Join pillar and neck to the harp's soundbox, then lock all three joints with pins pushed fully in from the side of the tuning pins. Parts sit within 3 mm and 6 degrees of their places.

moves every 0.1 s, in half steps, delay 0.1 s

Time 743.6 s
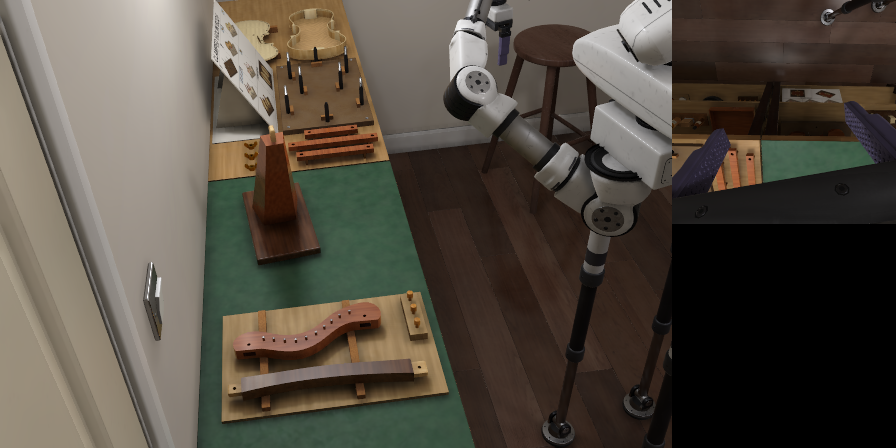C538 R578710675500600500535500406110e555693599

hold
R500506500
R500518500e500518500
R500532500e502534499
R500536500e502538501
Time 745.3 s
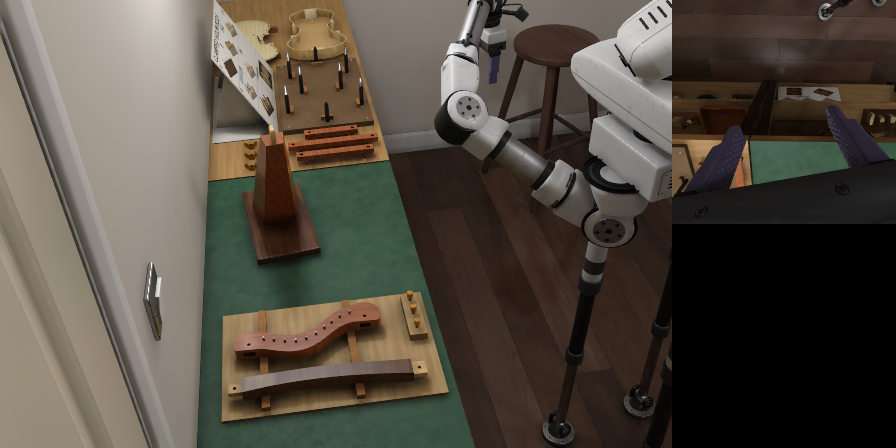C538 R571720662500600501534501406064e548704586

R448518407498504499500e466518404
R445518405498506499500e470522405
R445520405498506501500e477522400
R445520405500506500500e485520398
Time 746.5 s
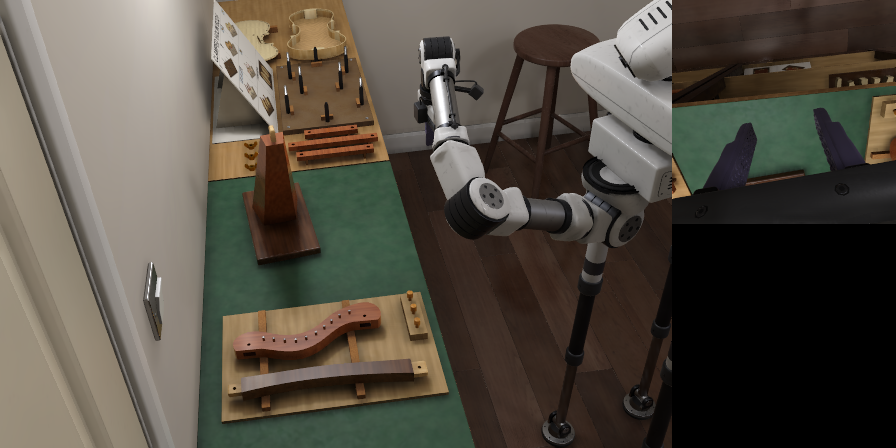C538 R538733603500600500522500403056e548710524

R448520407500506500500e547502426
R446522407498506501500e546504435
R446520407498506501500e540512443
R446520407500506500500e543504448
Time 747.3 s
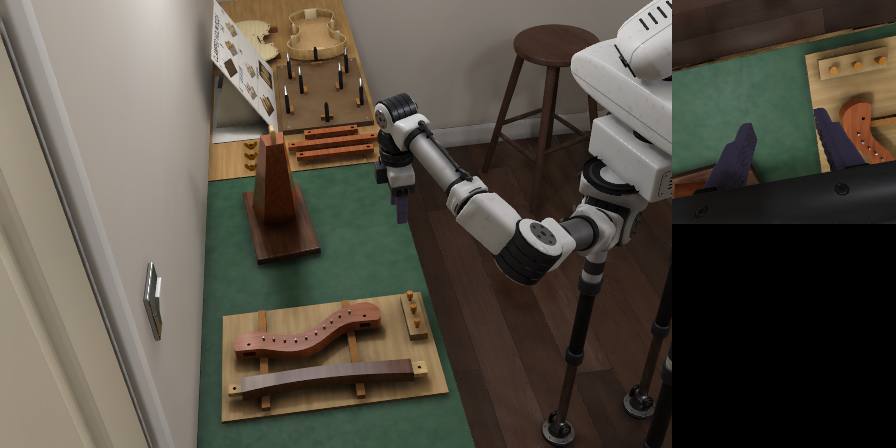C538 R514742563501600500513500401056e565714497

R447522409499506502500
R447524409
R446526407498504501500e510518485
R447526409e518498489
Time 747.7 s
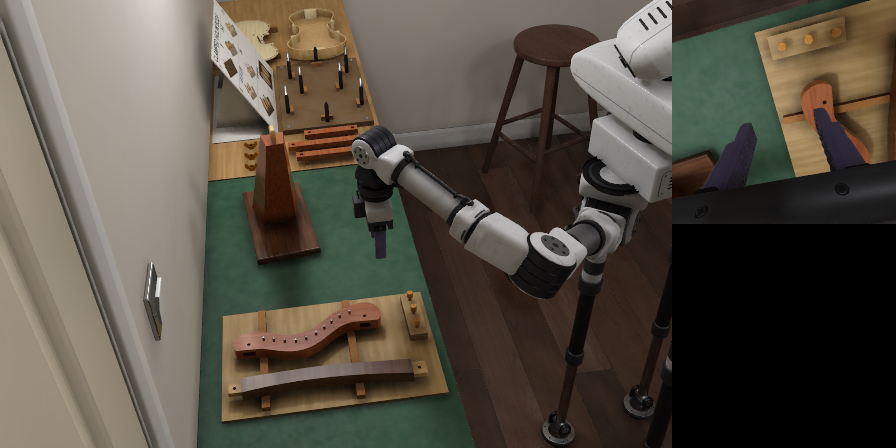C538 R501748540501600500508500400056e571718491

R447524409501502502500e510496493
R447526409e501510496
R447530409e491520498
R447532411498500501500e485518504
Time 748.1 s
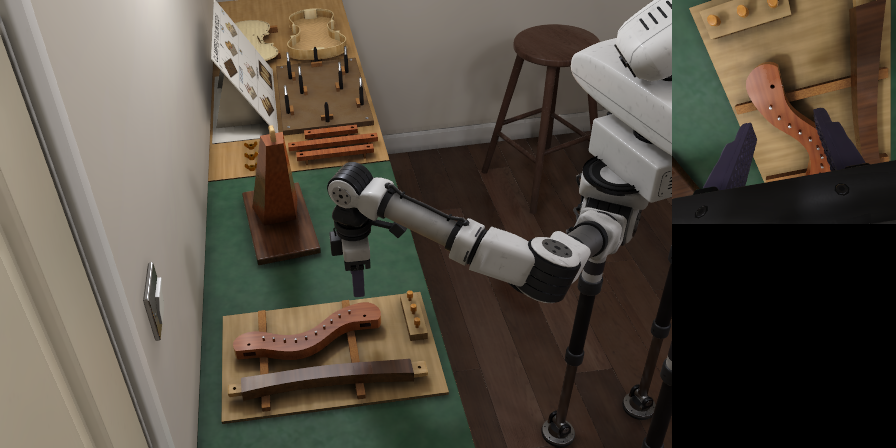C538 R491753522500600501507501400056e572718490

R447532411
R448536413
R449540419
R458540433
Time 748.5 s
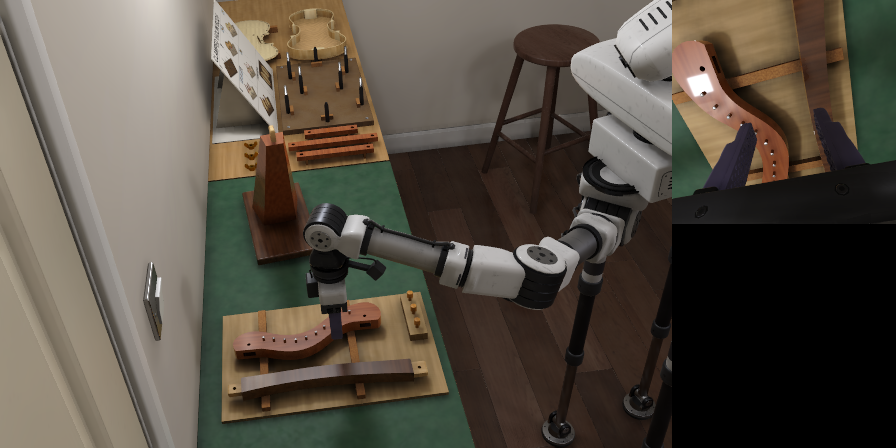C538 R479762500501600501507501400056e566725492

R469538451
R482532474
R492526494
R498514501
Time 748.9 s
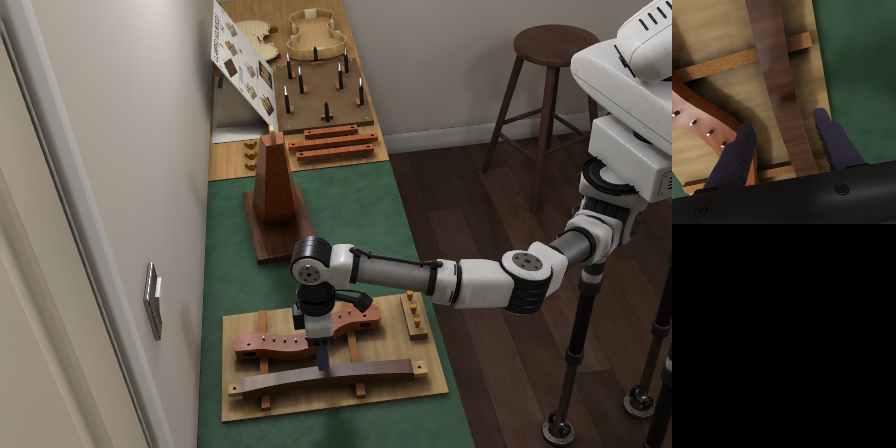C538 R475769493501600500507500400056e563728494

hold
hold
R501504502
R502520501e508502493
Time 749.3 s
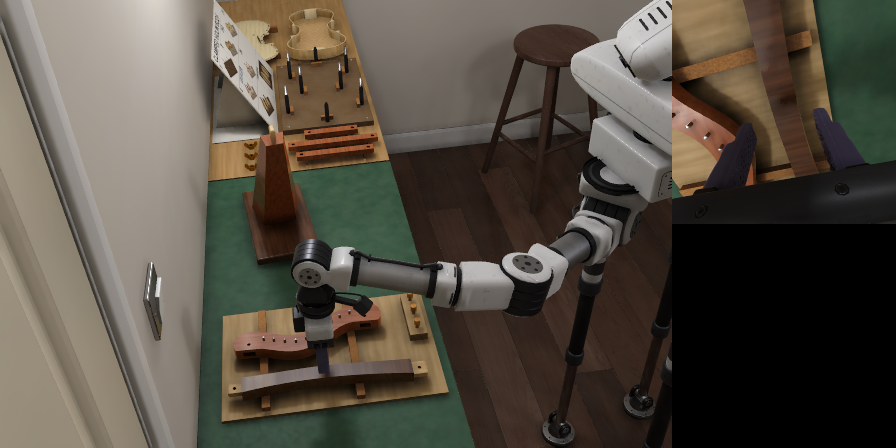C538 R475770494500600500507500400056e563729493

R506538498
R506550498
R504556499
R502548499
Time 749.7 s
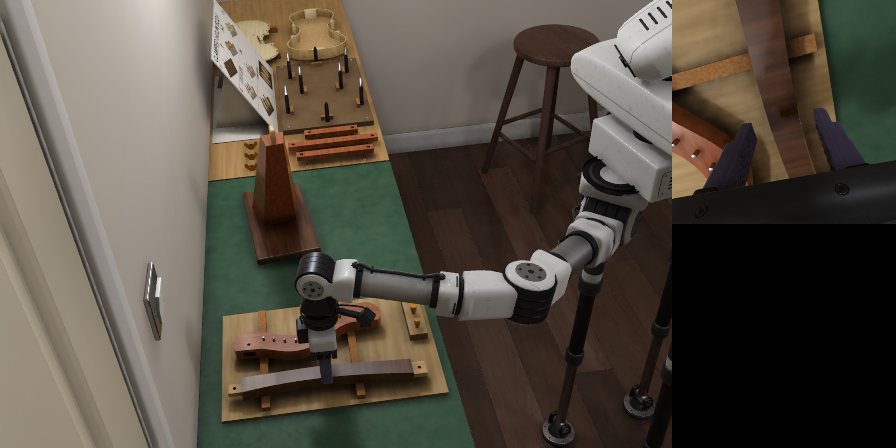C538 R476779493500600500508500400056e565732491

R500534500
R501518502
R500506500
hold
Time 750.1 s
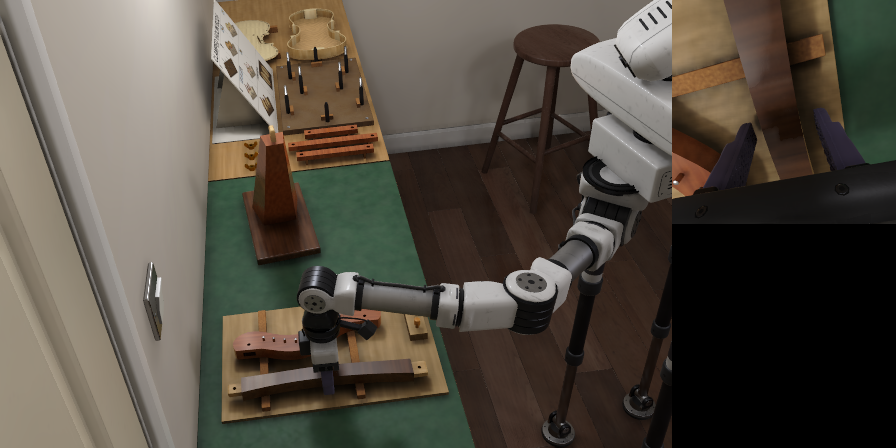C538 R476785493500600500508500400056e566736490

R500500500500500500460
R500500500500500500460
R500500500500500500460
hold
R500498500500500500460
R500498500500500500464
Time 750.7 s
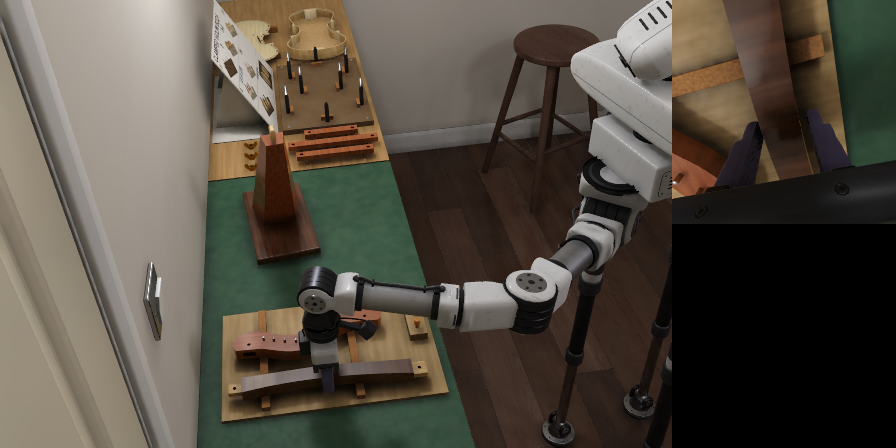C538 R476785493500600500508500400030e566736490

hold
hold
R500496500
R500482500
R498464501e500474506
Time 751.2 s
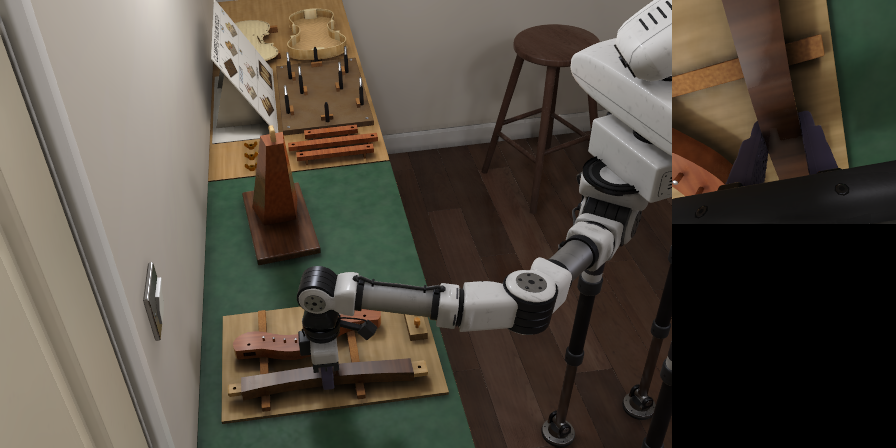C538 R476784493500600500508500400030e565736490

R500442500
R500428500
R500430500
R500444500
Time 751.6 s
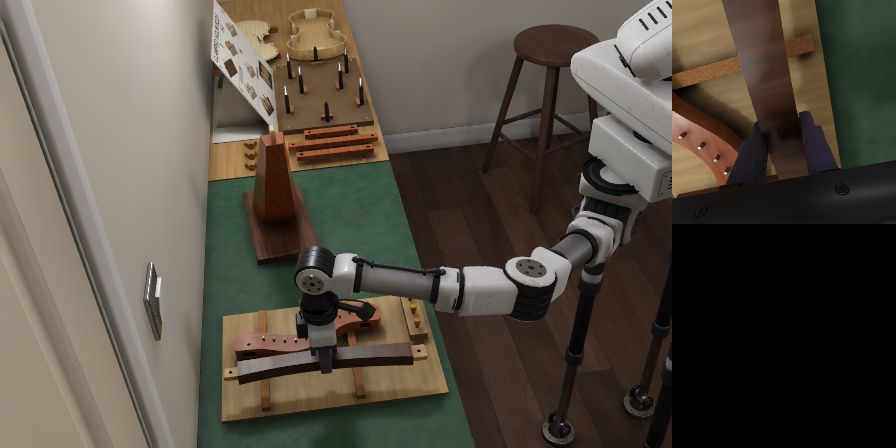C538 R476770493500600500507500400030e564728492

R501470502
R501490502
hold
hold
R507490517499498502500
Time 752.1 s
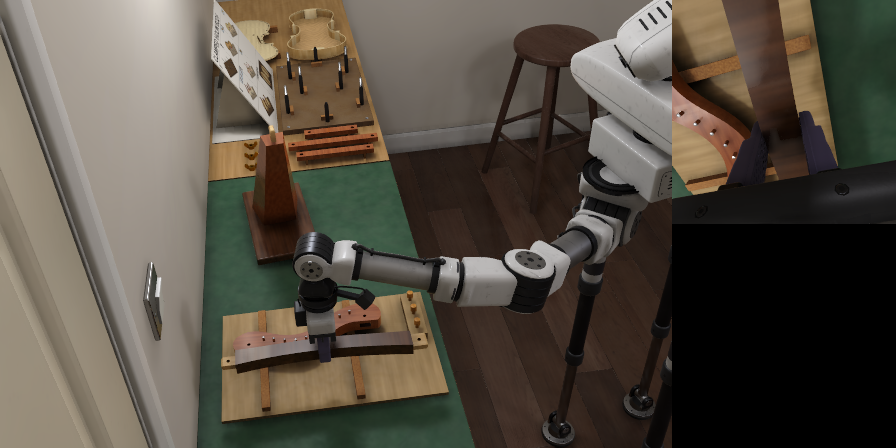C538 R476766494500600500507500400030e564727493

R514478535
R522464560500500506500e525476486
R527456580499500511500e531472485
R528450590498500515500e533470486
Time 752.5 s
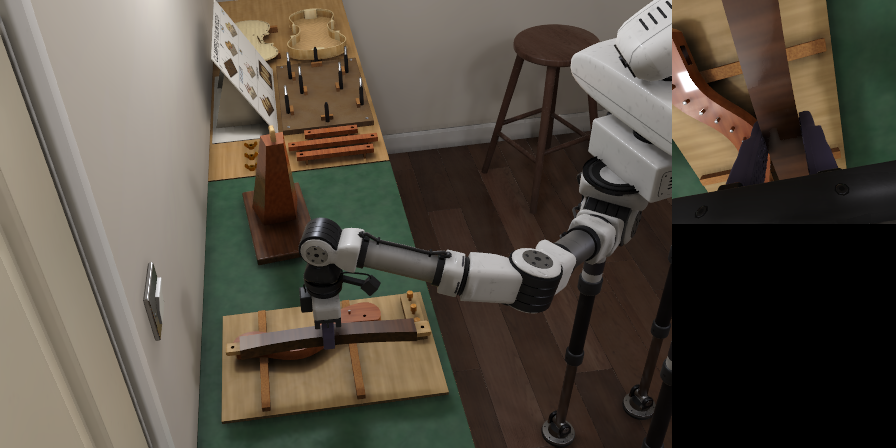C538 R480761503496600499508499400030e569723490

R527450592497500520500
R521448594497500526500
R519450594498500528500
R515450596498498528500e514468504
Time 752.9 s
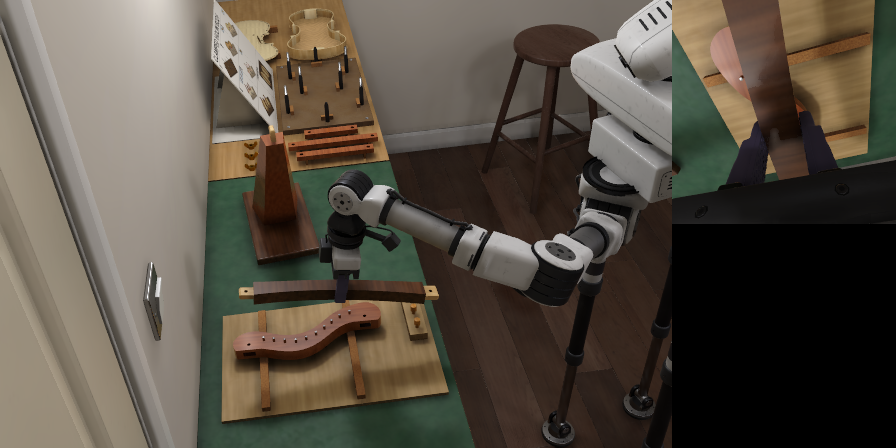C538 R484751521482598496509498400030e574718488

R511450597495498526500e503468512
R510448599495500526500e484490515
R508450598496500528500e476494519
R503452597496500528500e469492528
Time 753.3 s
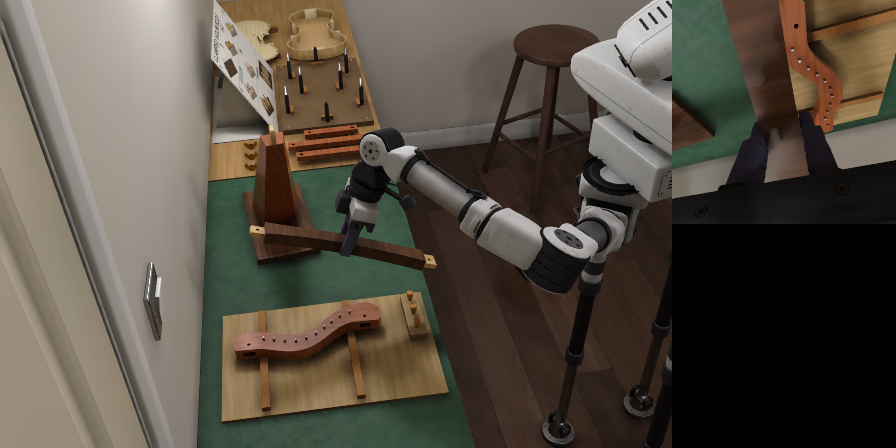C538 R487739544459591492511496401030e573713491

R500452600496500528500e459494537
R496454601496498528500e459482545
R494454600496498528500e455482553
R492454600496500528500e449488561
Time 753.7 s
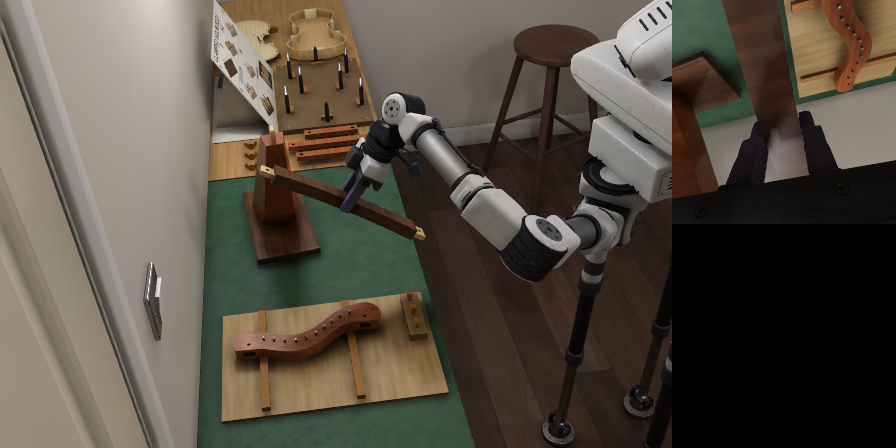C538 R487730563443582489513495401030e566711498

R485456600496500528500e451484566
R481458601494498529500e445492576
R480460602494498529500
R473466601496500528500
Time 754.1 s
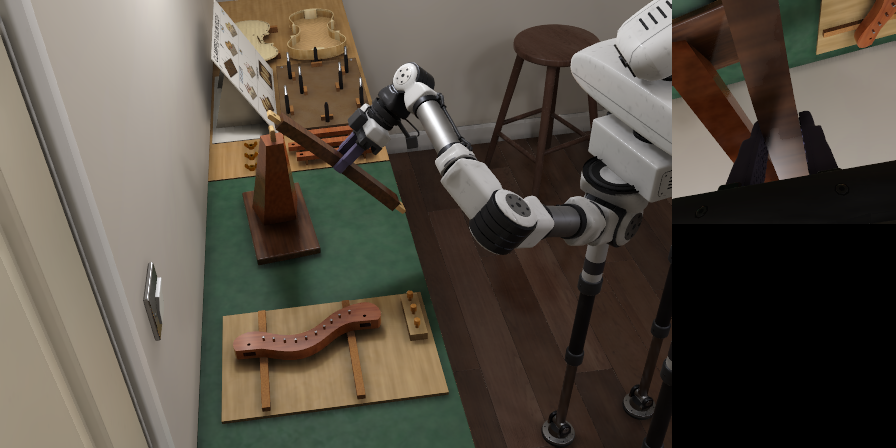C538 R484720585427567485515495401030e555708513

R469466601496500528500e457498588
R463470600496500528500e458506593
R456478600496500530500e461512597
R451482597494500531500e465520595
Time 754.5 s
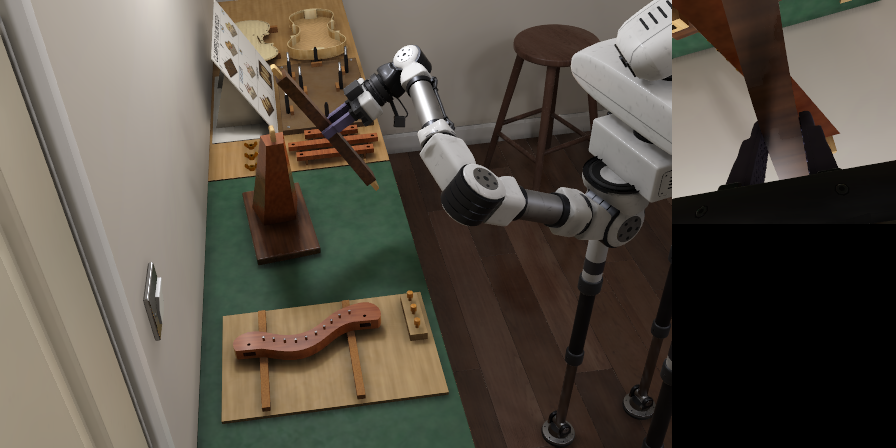C538 R477714607415550482517495402030e546707533

R446488595494500529500e474516595
R438496589496500528500e475528595
R433504584496498530500e478542590
R427516578494500531500e483542586
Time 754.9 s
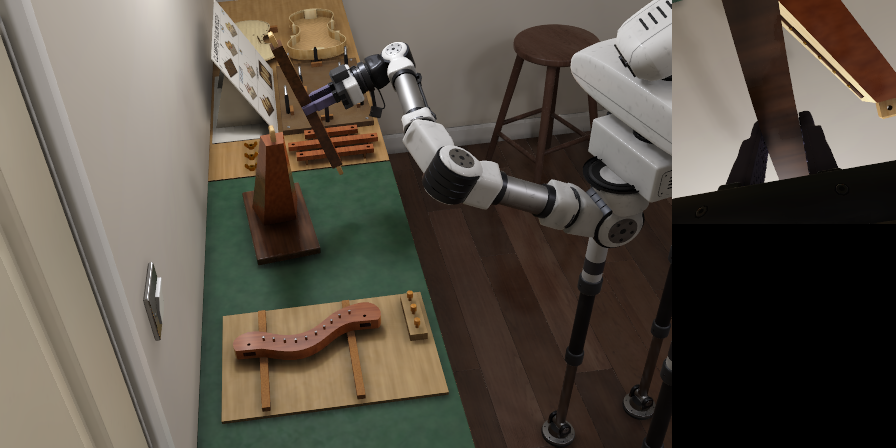C538 R465711628407530480520495402030e539711554

R423526570494500529500e490538582
R419536557495500526500e495542574
R422544546497500524500e497546570
R434544530496500516500
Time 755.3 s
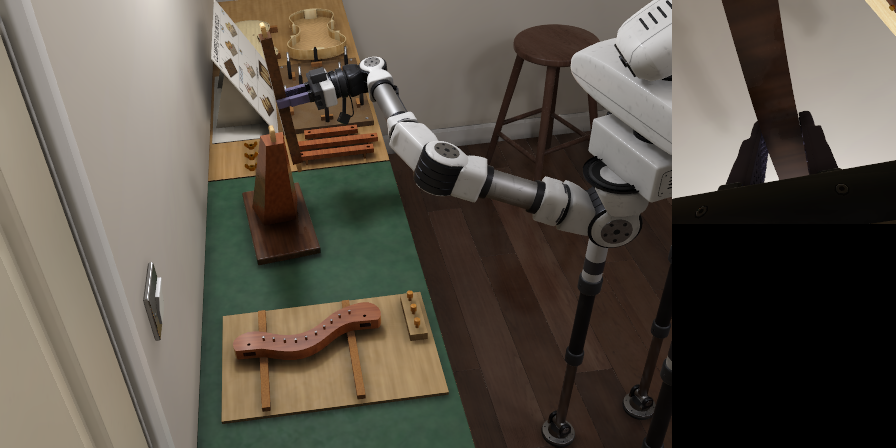C538 R449716643403509478522496403030e537720573

R453536516496500509500
R473526506
R487520500
R495514497
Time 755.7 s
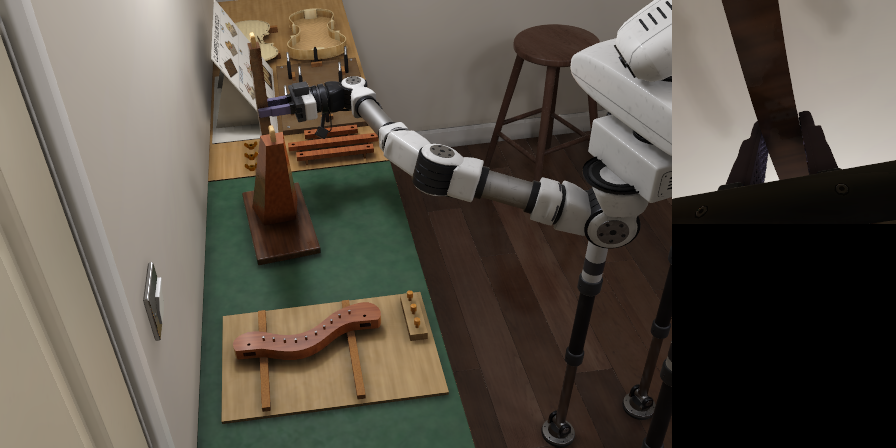C538 R438724648403500477523496403030e537728582

R497512497
hold
R500502500501500502500
hold
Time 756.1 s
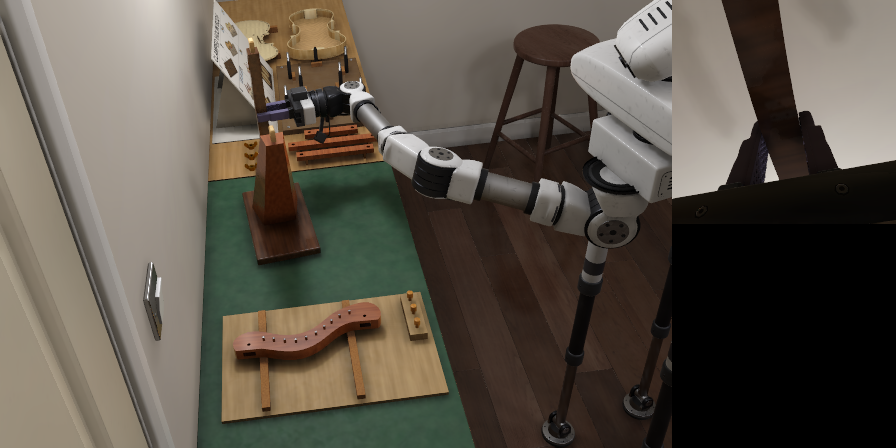C538 R437726648403500477523496403030e537729582

hold
R499502498
R499506496502500499500
R497510497
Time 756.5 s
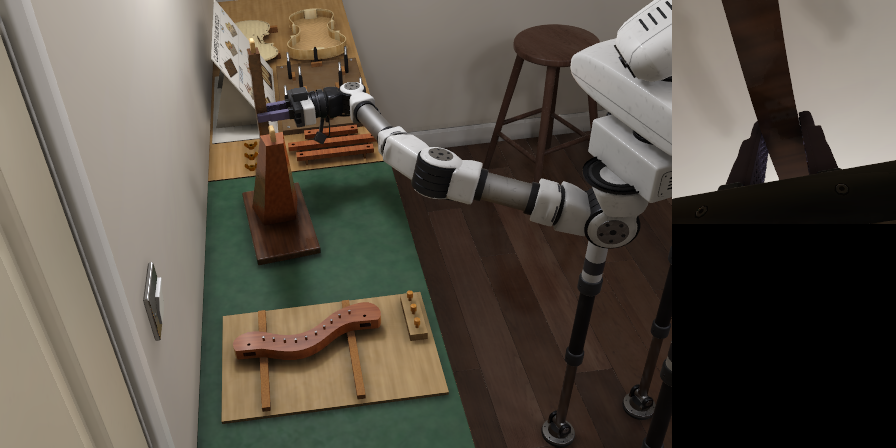C538 R438727648403500477523496403030e537729582

R498510499
R500512500
R500514500
R499516498
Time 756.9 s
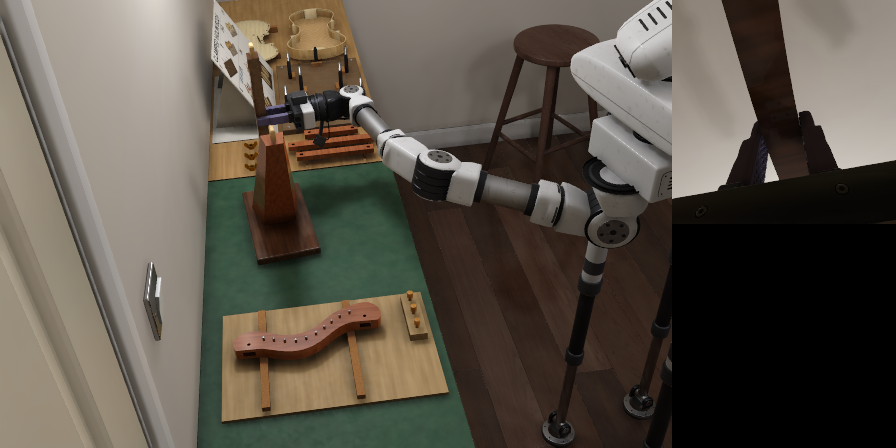C538 R437729648403500478522497403030e536731581

R500520500
R500522500500502500500e498502494
R500524500
R502518499
